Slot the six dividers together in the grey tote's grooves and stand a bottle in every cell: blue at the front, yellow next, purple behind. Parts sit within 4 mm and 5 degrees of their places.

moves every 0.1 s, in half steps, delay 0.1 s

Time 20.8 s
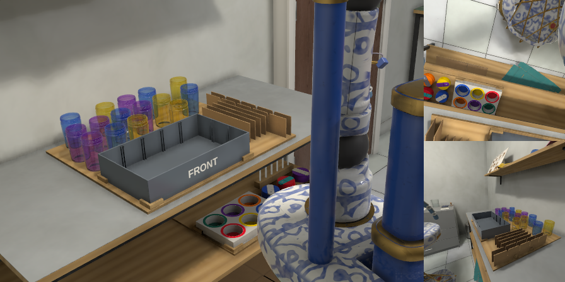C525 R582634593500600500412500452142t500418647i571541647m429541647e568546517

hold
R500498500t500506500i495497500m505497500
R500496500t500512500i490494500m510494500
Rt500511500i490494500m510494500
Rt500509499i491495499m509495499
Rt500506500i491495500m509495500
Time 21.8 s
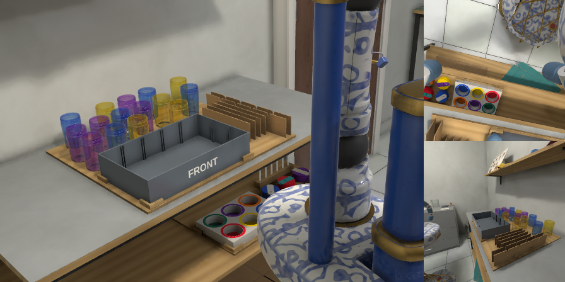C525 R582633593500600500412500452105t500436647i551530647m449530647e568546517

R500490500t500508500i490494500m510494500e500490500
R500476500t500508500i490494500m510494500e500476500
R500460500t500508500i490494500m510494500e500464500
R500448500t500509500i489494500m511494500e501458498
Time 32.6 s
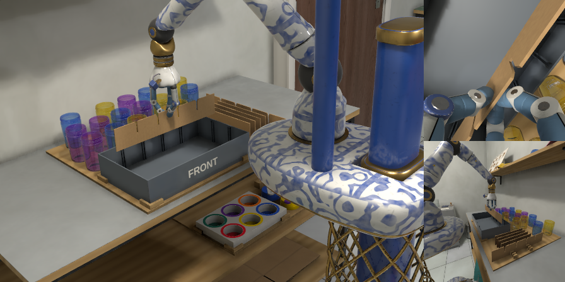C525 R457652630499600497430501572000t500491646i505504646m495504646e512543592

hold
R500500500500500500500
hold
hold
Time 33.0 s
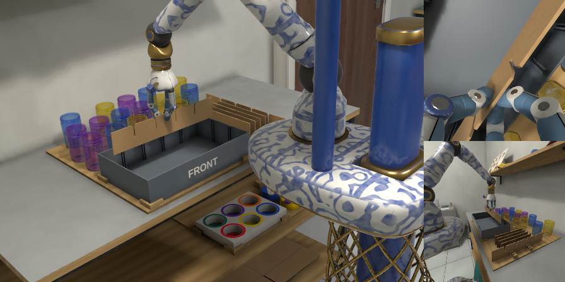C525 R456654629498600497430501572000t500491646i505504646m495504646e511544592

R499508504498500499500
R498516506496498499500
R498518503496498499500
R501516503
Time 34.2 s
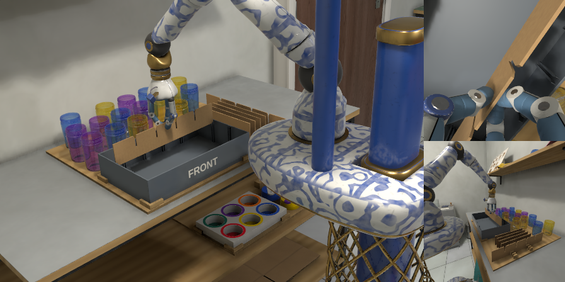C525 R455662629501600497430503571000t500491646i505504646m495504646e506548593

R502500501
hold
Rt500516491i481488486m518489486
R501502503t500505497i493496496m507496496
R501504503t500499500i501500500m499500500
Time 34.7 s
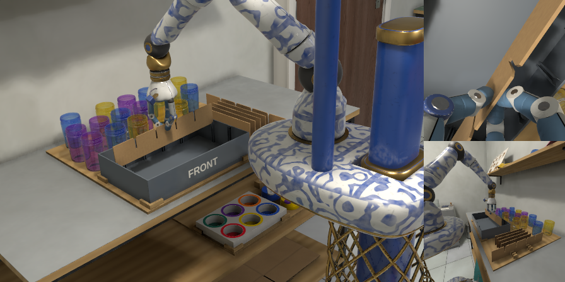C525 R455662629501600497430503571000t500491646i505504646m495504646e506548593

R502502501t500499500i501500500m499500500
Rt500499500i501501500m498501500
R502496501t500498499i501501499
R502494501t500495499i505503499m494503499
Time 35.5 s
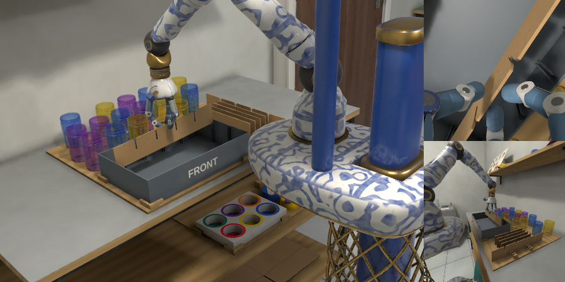C525 R456660629501600497430503571025t500478646i517511646m483510646e507547593

R506468499498500496500t500482500i517509500m483509500
R512474496494500494500t500485500i515508500m485508500
R523484494491500489500
R528496495487502487500
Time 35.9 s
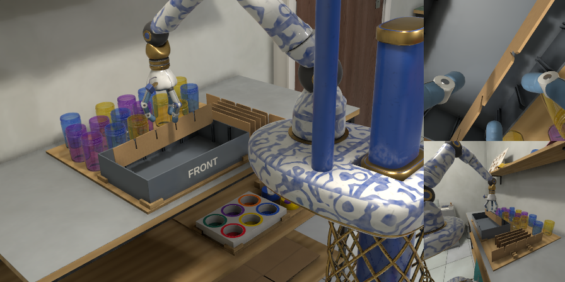C525 R457653629504600495430506571069t500456647i536521646m464521647e509545592

R525506495489502488500
R518510495491500492500m499501500
R509516497496500495500
R503520499
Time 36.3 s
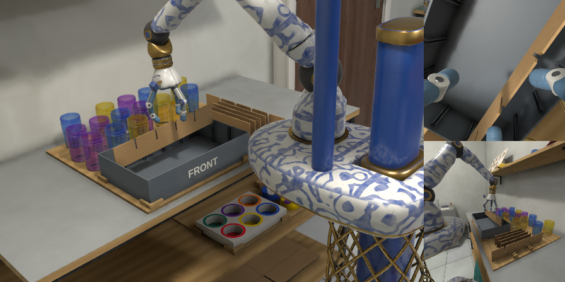C525 R462654628512599488431517571079t500452647i541524646m459524646e509546595

R500528500
R500536500
R502546501
R500552500
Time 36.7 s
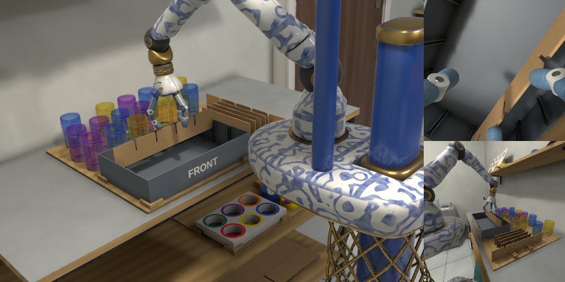C525 R463659627513598488432518571079t500452647i541524646m459524646e506548595

R500550500
R500542500i502501501
R500530500
R500520500
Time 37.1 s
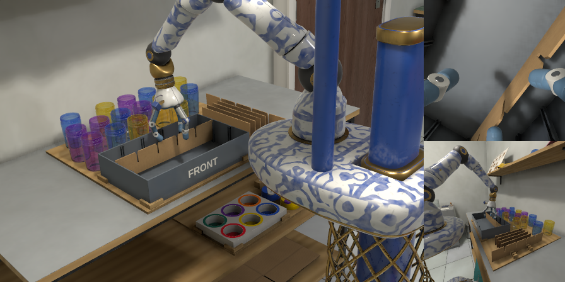C525 R463669628512598487432518571079t500452647i540523646m459524646e502553598

R500510500
Ri502502500
hold
hold
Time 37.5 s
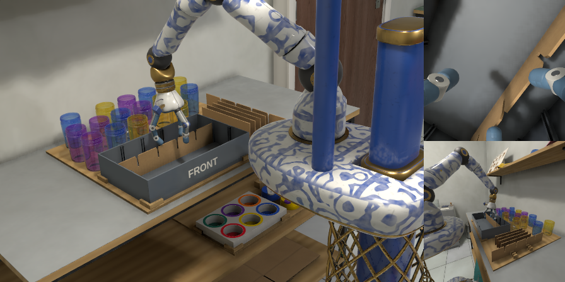C525 R463672628512599488432517571079t500452647i541523646m459524646e501554598

R503494502498498499500
R509484508500494500500t500503500i498500501m502499501
R521480526502482501500t500509500i492496500m507496500e512488503
R536486546502470501500t500512500i490494500m510494500e515488513
R552490566502458504500t500512500i490494500m511494500
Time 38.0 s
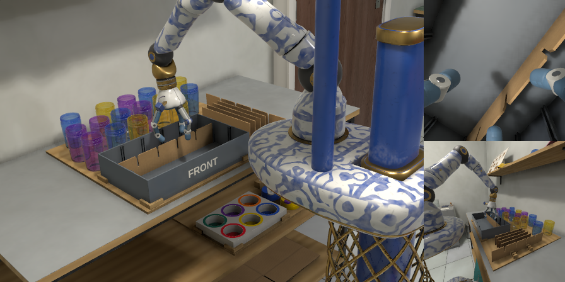C525 R465669630512599489427517567075t500455647i540523647m460523647e503552598

R563490581504450505500t500513500i490494500m510494500
R569488587504446505500t500513500i489494500m510494500
R569488587502444504500t500513500i489494500m511494500
R571492589502444504500t500506500i489494500m511494500
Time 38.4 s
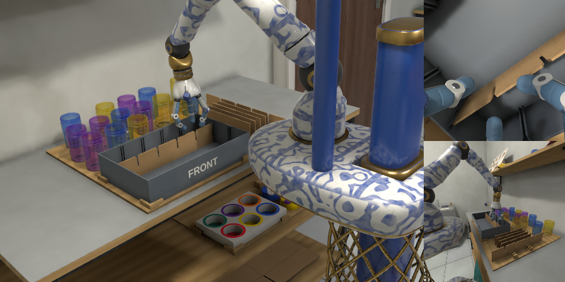C525 R477667646512599495408513538045t500471647i528516647m473516647e510548606

R571494589501444506500t500506500i495497500m505497500
R571496589501444506500i495497500m505497500
R571500589501444506500t500505498i496497498m504497498
R569504587501444506500t500510496i488493494m512493494
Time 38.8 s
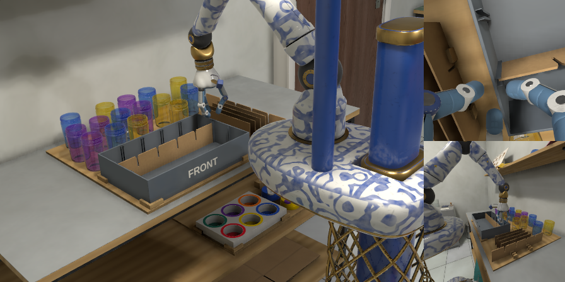C525 R492666666508600499400508497026t500480647i519511647m481511647e519546618

R569506587498444506500t500501500i499499500m501499500
R571504589498444506500t500497502e547514558
R569504587498444506500t500495502
R560504576499450504500
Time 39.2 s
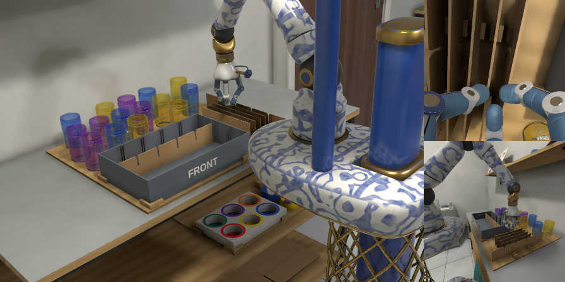C525 R507667685503600500410503457016t500484646i514508645m486508645e530548631

R550506562498460503500
R533510541499474502500
R517514521502486501500
R506510506
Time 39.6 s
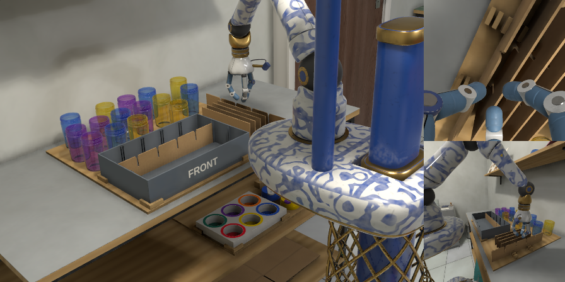C525 R517668699501600499427500432020t500482646i516509647m484509646e538553641

hold
hold
hold
hold
R497512501
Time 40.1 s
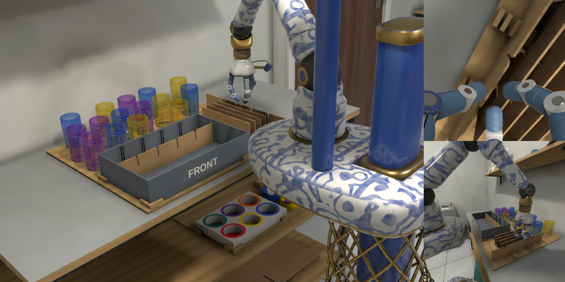C525 R518670699500600500428500430020t500482646i516509647m484509646e539554641

R494524501
R496530502
R499530502t500503500i498499500m502499500
R500528500t500505500i496498500m504498500
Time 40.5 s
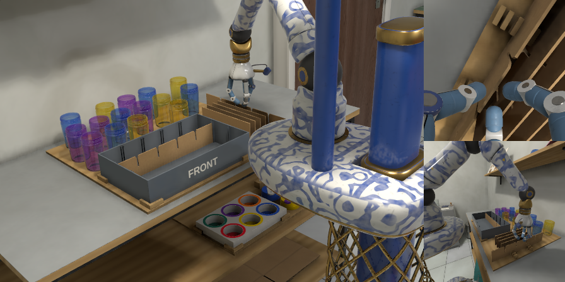C525 R517674700500600500428500430020t500482646i516509647m484509646e538556643

R501524498
R501516498t500505500i496497500m504498500
Rt500505500i496497500m504498500
R500500500t500505500i496497500m504498500
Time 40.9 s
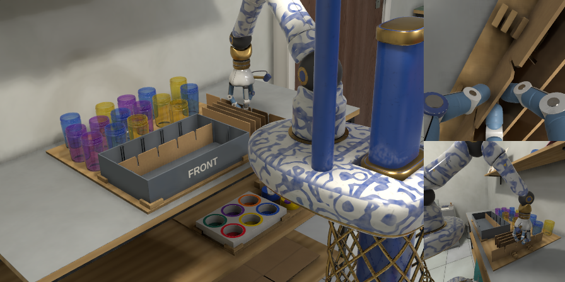C525 R517679699500600500428500430012t500487646i512507647m488507647e537559645

Rt500503500i495497500m505497500
Rt500499500i494497500m500499500
Rt500505498i494496497m505496497
Rt500514493i486491490m514491490
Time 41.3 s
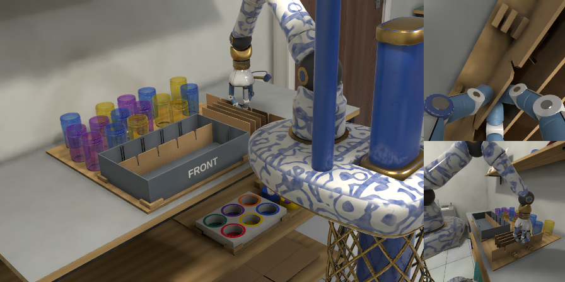C525 R517679700500600500428500430005t500489647i509505648m491506647e537559645

Rt500521487i478487481m523487482
R500496500t500522486i477485480m524486481
R500484500
R500470500i479485482
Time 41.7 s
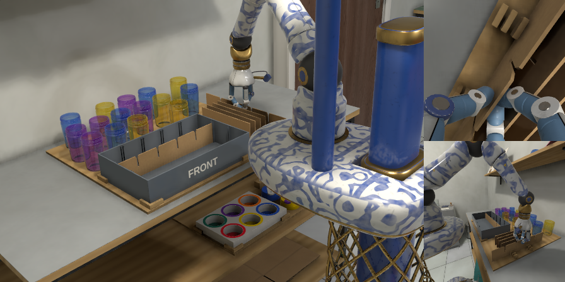C525 R517679700500600500428500430000t500492646i505505645m494505645e537559645

R498454496
R496440492
R491418484
R485402473498504499500i478485481
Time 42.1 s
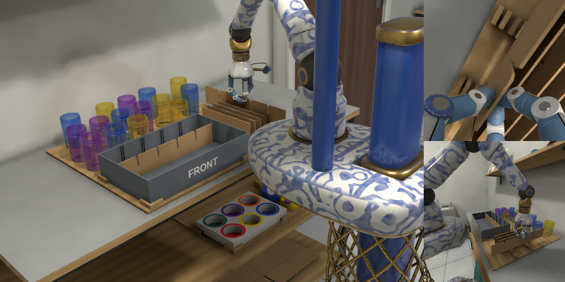C525 R517670699500600500428500430000t500492646i505505645m494505645e539553641

R475410454498516499500
R464430439497528501500
R459460432497538501500
R459486429498544499500
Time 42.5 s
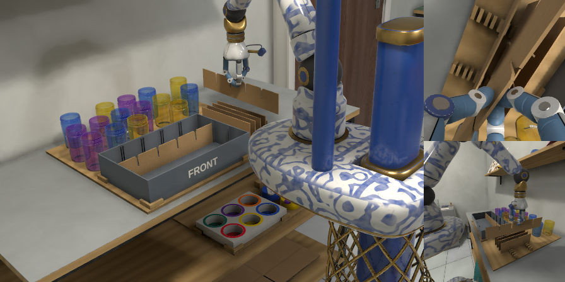C525 R512651690500600500421500439000t500492646i505505645m494505645e539542629

R459498429498548499500
R458500430497548501500
R459500429497548501500
R459500429498548499500
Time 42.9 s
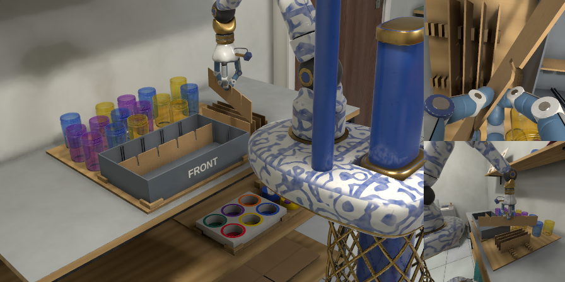C525 R503650674500600499405500469000t500492646i505505645m494505645e536538619

R460500430498548499500
R460500430497548501500e485492458
R459498429497548501500e485492458
R459498429499546502500
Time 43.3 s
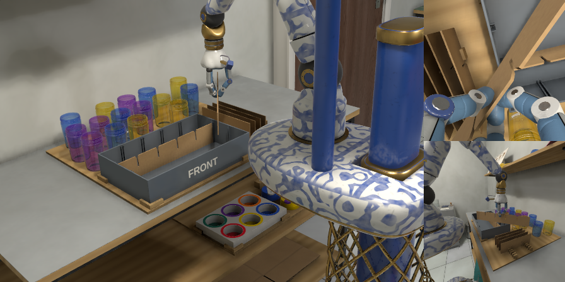C525 R494650659500600498400501505000t500492646i505505645m494505645e533535610

R459500429499546502500
R459500432497548501500
R459500432497548501500
R459500429497548501500
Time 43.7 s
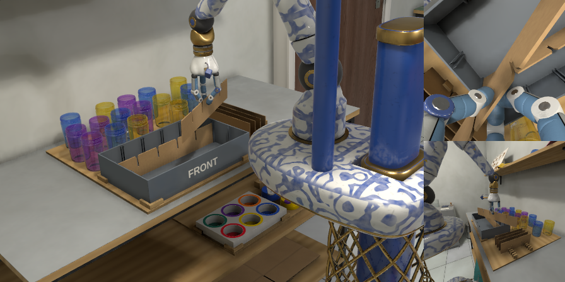C525 R486650644499600498408500539000t500492646i505505645m494505645e530534602

R458500423499546502500
R454502418499542502500
R452506417500528500500
R453510423500514500500
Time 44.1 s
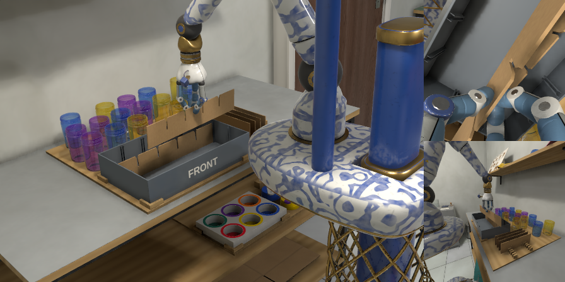C525 R476650627498600498426500567000t500492646i505505645m494505645e528533595

R468516444
R484518470
R495512489497500501500
hold
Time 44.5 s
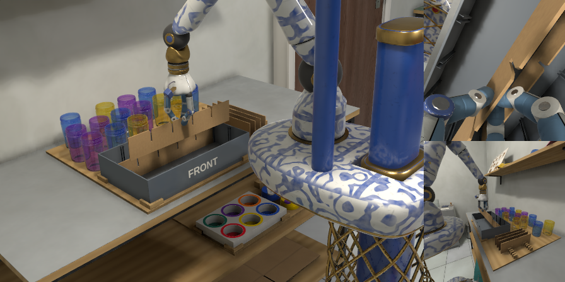C525 R469653615499600498430500572000t500492646i505505645m494505645e524535591

hold
hold
R500508500498500499500
R499516502497500498500
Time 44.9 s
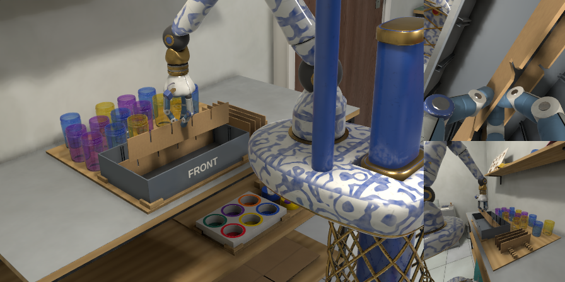C525 R469654615498600497430501572000t500492646i505505645m494505645e524535591

R499520502
R501518503
R505514503
R505510503
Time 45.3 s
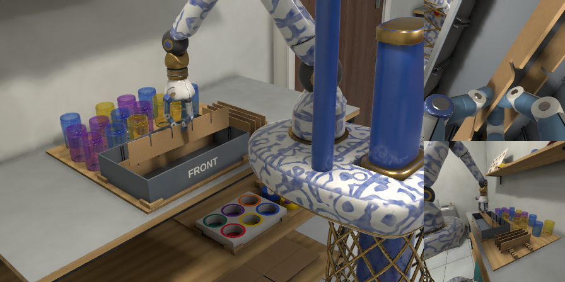C525 R469657615499600496430502572000t500492646i505505645m494505645e521537592

R503510502501500498500
R500512500502500497500
R497514498502500497500
R497516498502500497500
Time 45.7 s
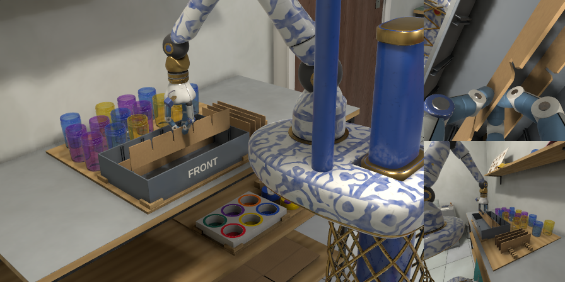C525 R469660615501600497430503572000t500492646i505505645m494505645e519538592

hold
hold
hold
R500502500t500516491i483489487m517489487
R500504500t500506497i494496496m506496496
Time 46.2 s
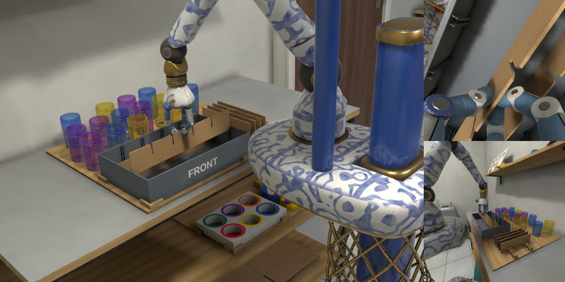C525 R469662615502600498430503572000t500492646i505505645m494505645e517539592

Rt500499500i501500500m499500500
R502498501t500499500i501500500m499500500
R502496501t500498500i501500500m499500500
R500494500t500498499i501501499m498501499
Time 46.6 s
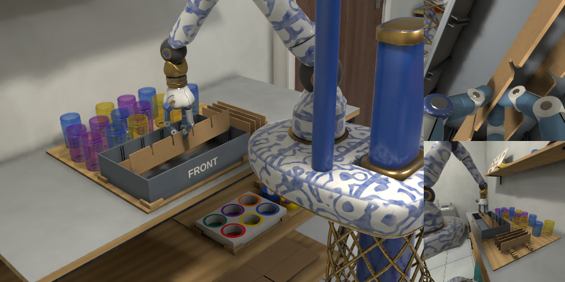C525 R469662615502600498430503572003t500489647i507506646m493506645e517539592

R500486500t500495499i505503500m495502500
R500476500t500488499i511505500m489505500
R500468500t500485501i516507501m485508502
R501466498t500483501i518509501m482509502
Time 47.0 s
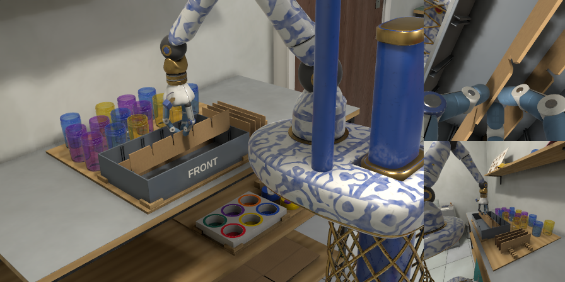C525 R469660615502600498430503572013t500484646i511508646m488508645e519538592

R506468499499500497500t500483501i518510501m482510501
R513472499494500494500t500482500i518510500m482510500
R521484497490500491500t500484500i515508500m485508500
R528496495486500488500
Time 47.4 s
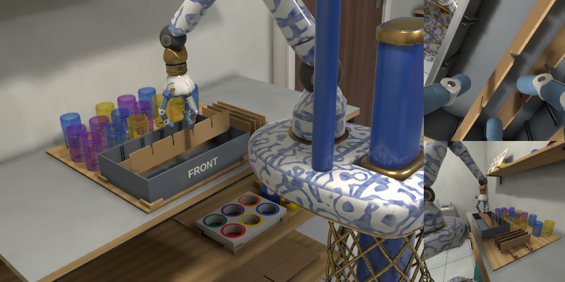C525 R470653615504600496431505572058t500462647i532519647m468519647e523536591

R526506493488498489500
R519510496491500492500
R511514498494500494500
R504520501
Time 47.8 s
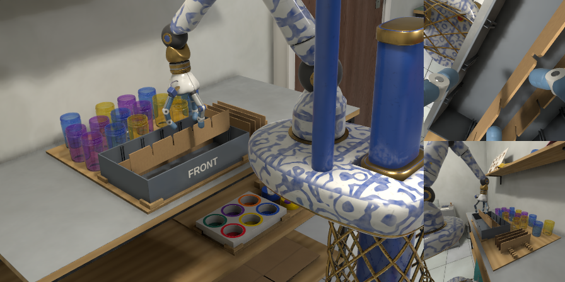C525 R476653614511599488431516571079t500452647i541524647m459524647e522536593

R500530500
R500538500e476516500
R500546500
R500550500
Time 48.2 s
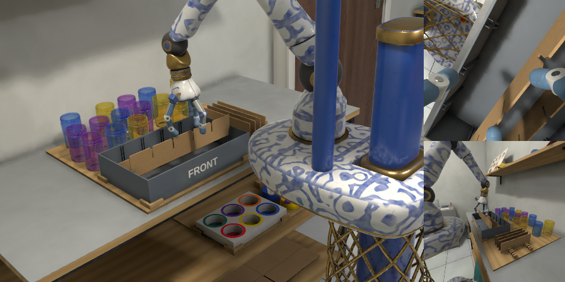C525 R476659613512598487431518570079t500452647i541523647m458524647e518539594

R500548500i501501500
R500542500
R500532500
R500520500
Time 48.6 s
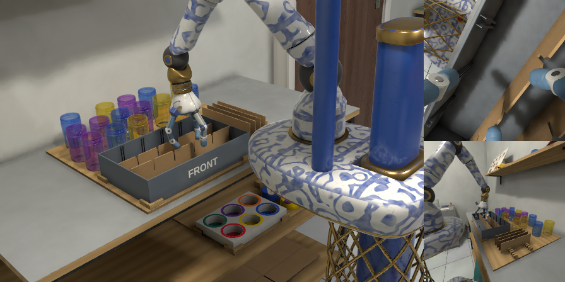C525 R476669613512598487431518570079t500452647i541524647m458524647e512543596

R500510500i501501500
Rm500501500
hold
hold
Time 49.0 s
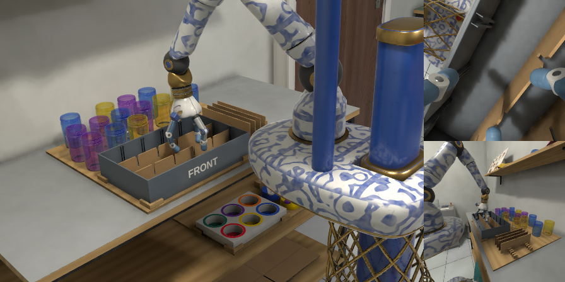C525 R476672614512598488431517570080t500452647i541524646m458523646e511545596

R503492502500498500500
R506482509500494500500t500503500i498499501m503500501
R514480529500484500500t500508499i493495500m508496500
R528486552502470501500t500512500i490494500m510494500
R537490573502458504500t500512500i490494500m510494500
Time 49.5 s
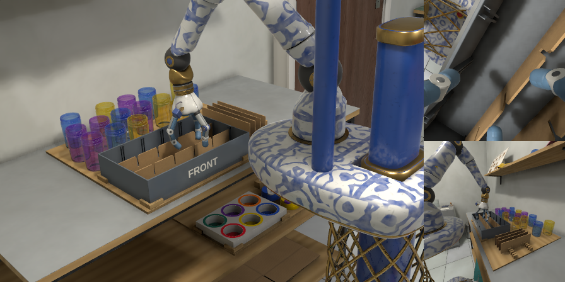C525 R478669616513599488427517566075t500455647i540523647m461523647e513543597

R546490586504450505500t500512500i489494500m510494500
R550490594504446505500t500512500i489494500m510494500
R552490595504444505500t500512500i489494500m511494500
R552492595503444507500t500511500i489494500m511494500
